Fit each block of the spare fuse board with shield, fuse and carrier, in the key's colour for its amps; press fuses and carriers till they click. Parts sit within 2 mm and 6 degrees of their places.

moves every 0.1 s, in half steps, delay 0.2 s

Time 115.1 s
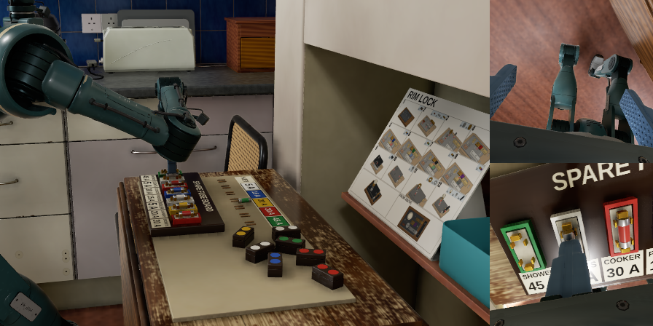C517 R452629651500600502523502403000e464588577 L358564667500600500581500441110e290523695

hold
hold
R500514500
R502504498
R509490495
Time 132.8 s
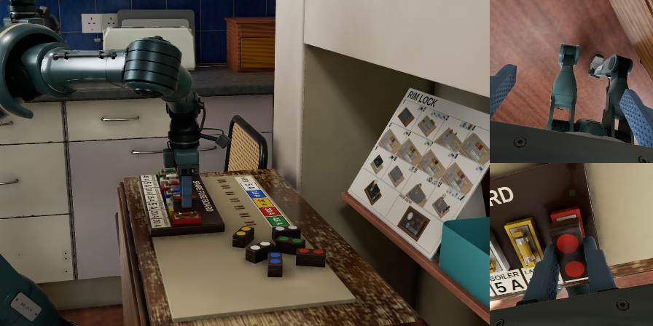C517 R468627582500600501522501402026e462543512 L358564668500600500581500441110e290523695

R500510500
R500512500
hold
hold
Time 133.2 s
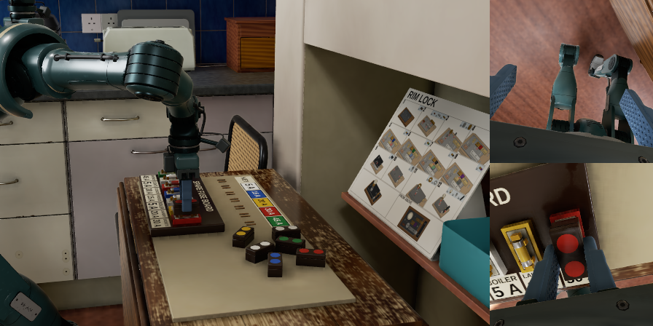C517 R468629582500600501522501402026e463544512 L358564668500600500581500441110e290523695

hold
R500506500
R500510500
R500508500
hold
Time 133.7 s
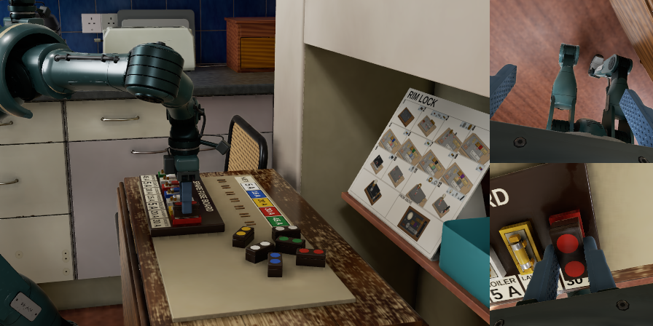C517 R468631582500600501522501402026e463545513 L358564668500600500581500441110e290523695

hold
R500510500
R500514500
R500516500
hold
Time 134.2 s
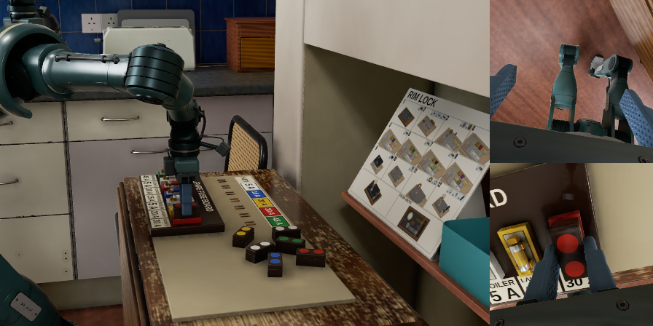C517 R468631582500600501522501402026e463545513 L358564668500600500581500441110e290523695

R500508500
R500502500
R500500500
R500498500
hold
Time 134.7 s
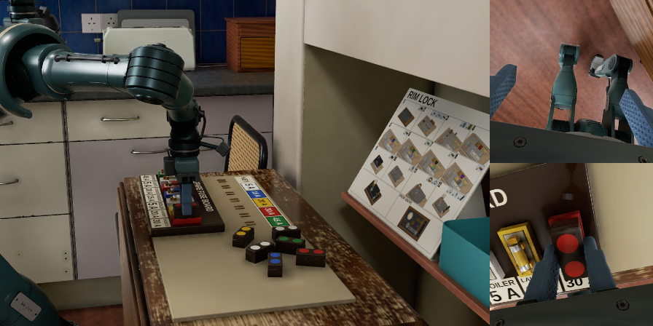C517 R468631582500600501522501402026e463545513 L358564668500600500581500441110e290523695

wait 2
R500500500
R500502500500500500510
hold
R500502500
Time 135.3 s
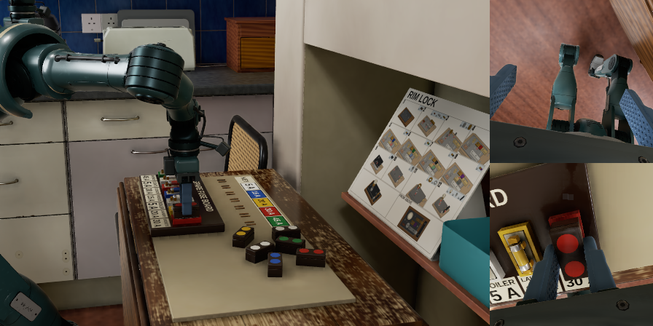C517 R468631582500600501522501402030e463545513 L358564668500600500581500441110e290523695

hold
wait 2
R500488500
R500476500
R502464498500498500500
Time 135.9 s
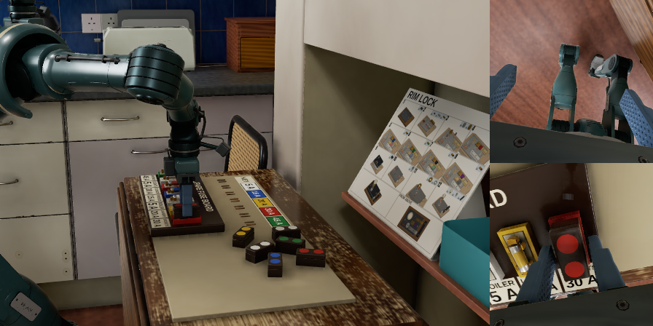C517 R468631582500600501522501402036e463545512 L358564668500600500581500441110e290523695

R507464495500494500503
R517474490500484500500
R528490485500474500500
R537498480500468500500
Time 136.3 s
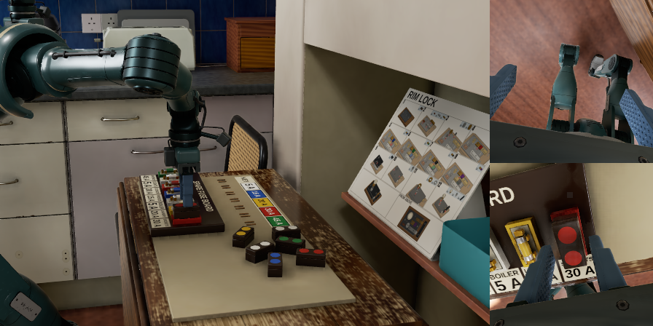C517 R469624581500600501525501403039e461539511 L358564668500600500581500441110e290523695

R541500477498464500500
R543500475498464500500
R543500475500462500500
R543500475500462500500
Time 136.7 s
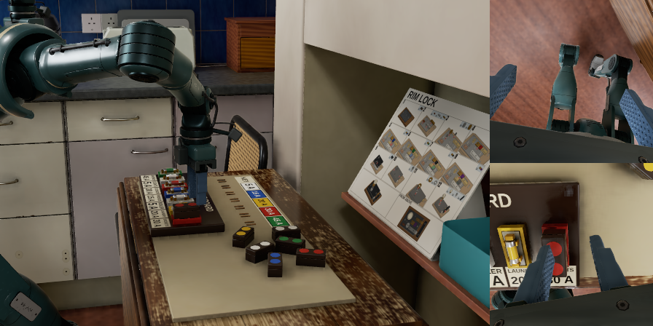C517 R477623577500600500548500412039e460535511 L358564668500600500581500441110e290523695

R543500477500462500500
R543502477500462500500
R543506477500462500500
R543516475500462500500
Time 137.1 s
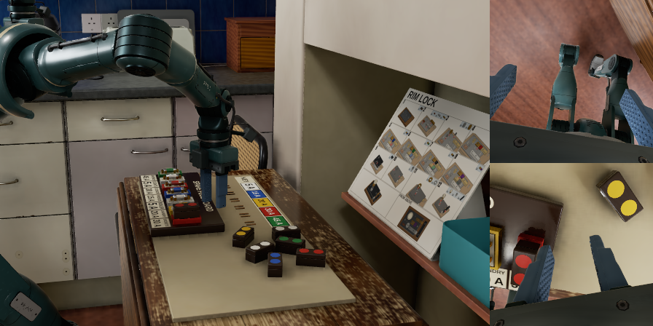C517 R486623572500600501570501429039e459533510 L358564668500600500581500441110e290523695

R543526477500464500500
R539534478500466498500
R534536482500470498500
R524526487500480500500
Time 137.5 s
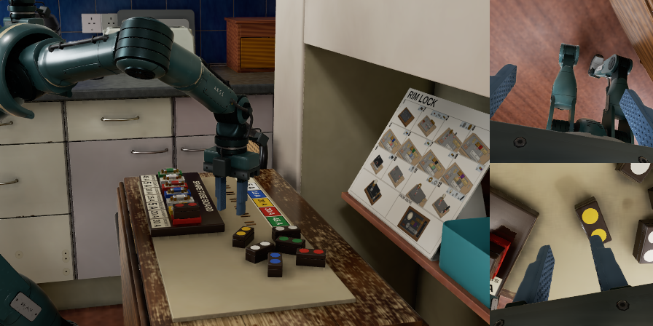C517 R495627566499600501587501450039e460536511 L358564668500600500581500441110e290523695

R511518493500488500500
R504508496
hold
hold
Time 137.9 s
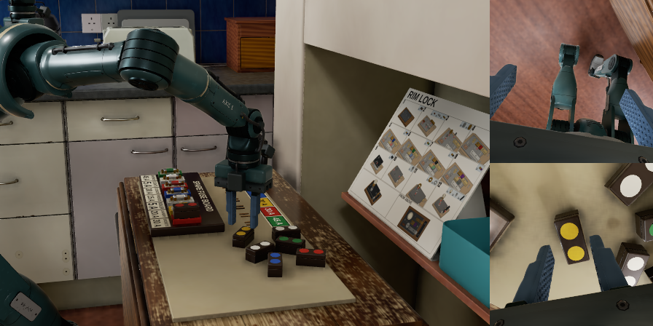C517 R499632564500600501593501463039e461539511 L358564668500600500581500441110e290523695

hold
R500510502500498500500
R500522502
R500528500498498500500
R500524500
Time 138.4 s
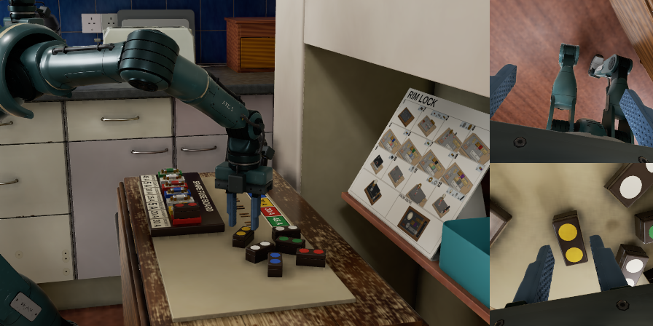C517 R499634564500600501593501463039e461541511 L358564668500600500581500441110e290523695

R500518500
R500512500
R500506500
hold
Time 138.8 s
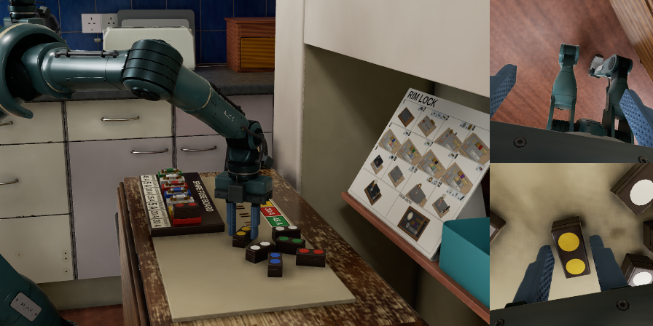C517 R499639564500600500593500464039e462544512 L358564668500600500581500441110e290523695

hold
R500500500502500500461
hold
R500500500500500500500
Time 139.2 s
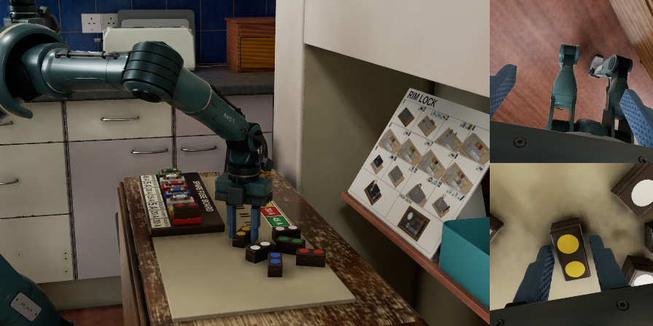C517 R499639564500600500593500464038e462544512 L358564668500600500581500441110e290523695

hold
hold
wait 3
R500488500
R498474502
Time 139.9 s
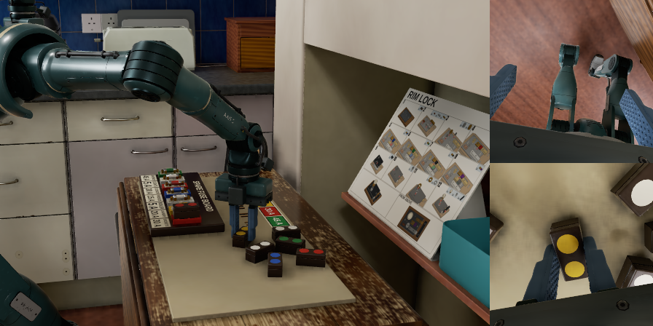C517 R499639564500600500593500464026e462544512 L358564668500600500581500441110e290523695

R495452505500504500500
R489434511500510500500
R475428521500520500500
R464432532500528500500
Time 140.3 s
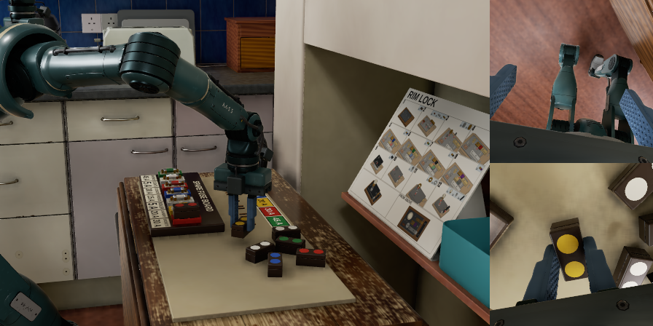C517 R498630565500600500592500461026e461538511 L358564668500600500581500441110e290523695

R457450537500534500500
R455468541500536502500
R455486543500536502500
R455498543500538500500
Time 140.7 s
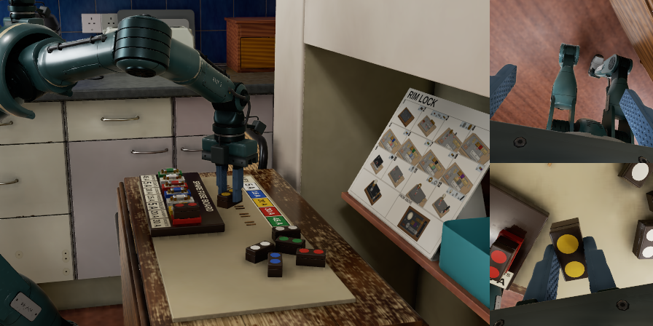C517 R490618573500600500580500440026e459534510 L358564668500600500581500441110e290523695

R455502541500538500500
R453502541502538500500
R453500541502536500500
R453500541500536502500
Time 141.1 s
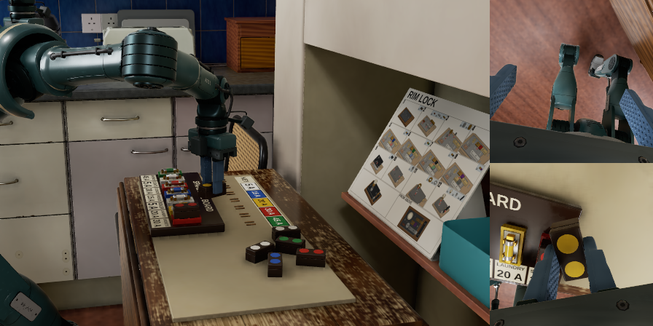C517 R480618582500600500561500421026e462541512 L358564668500600500581500441110e290523695

R455502543500538502500
R457504543500538500500
R459512538500534500500
R464520532500528500500
